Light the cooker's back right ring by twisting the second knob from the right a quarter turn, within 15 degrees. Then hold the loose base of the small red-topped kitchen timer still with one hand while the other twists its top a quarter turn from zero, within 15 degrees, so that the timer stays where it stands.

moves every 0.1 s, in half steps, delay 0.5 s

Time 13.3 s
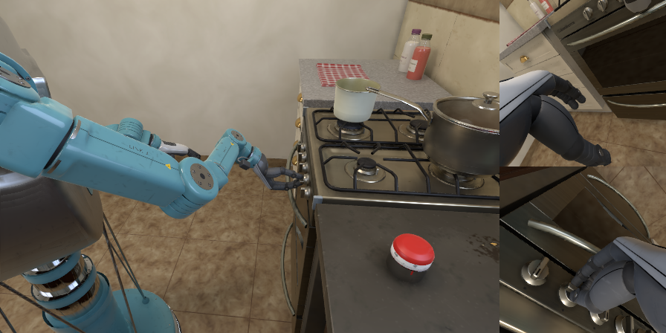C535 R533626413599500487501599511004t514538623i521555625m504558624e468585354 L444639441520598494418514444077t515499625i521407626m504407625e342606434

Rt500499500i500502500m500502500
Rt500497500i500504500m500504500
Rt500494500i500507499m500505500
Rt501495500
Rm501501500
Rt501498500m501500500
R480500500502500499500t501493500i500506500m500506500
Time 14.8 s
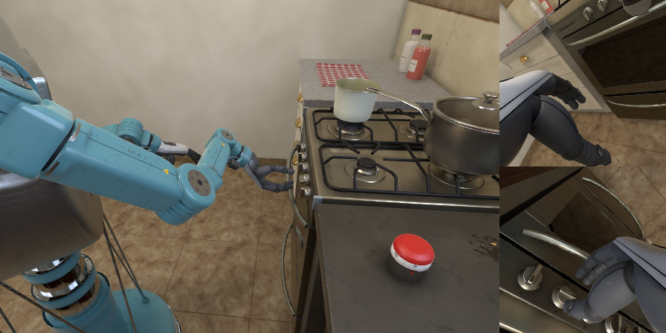C535 R524624413599500487502599515042t515519625i521576626m504576626e466588351 L444640441520598494418513444077t515499625i521407626m504407625e342606434

R520434417553530487500
R534448415553530487500
R548460415552528488500
R560474414552528488500
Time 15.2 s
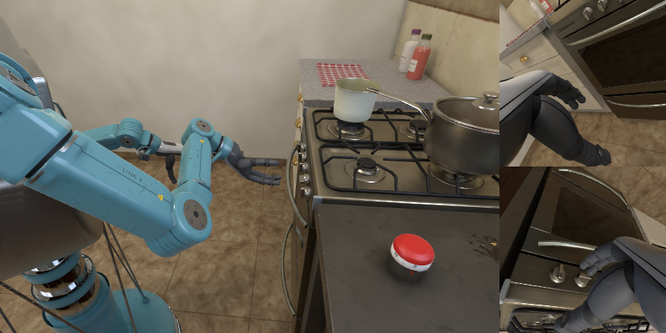C535 R514609400596501471513588545083t515498625i522596626m504596626e466592336 L444639441520598494418513444077t515499625i521407626m504407625e342606434

R572486411552528488500e497482420
R581496412552528488500
R587502411550526489500
R589506410548524490500
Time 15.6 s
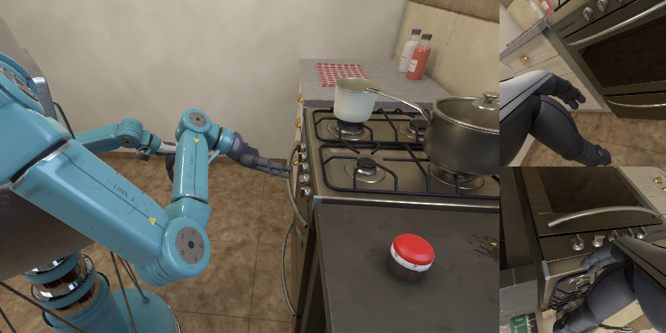C535 R518595382588509453531563571086t515496625i522597626m504597626e467592321 L444639441520598494418514444077t515499625i521407626m504407625e342606434

R590510407546524490500
R579514421534518492500
R562520442515508495500
R536516469505502498500
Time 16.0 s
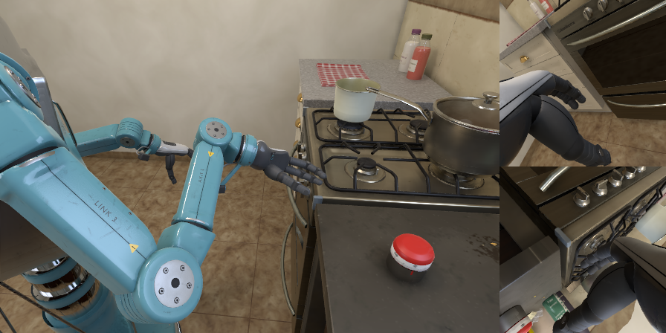C535 R532592363578523442551530581086t515496625i522597626m504597626e466589305 L444639441520598494418514444077t515499625i521407626m504407625e342606434

R514508487
hold
hold
R515516480498500501500t500502500i500498500m500498500
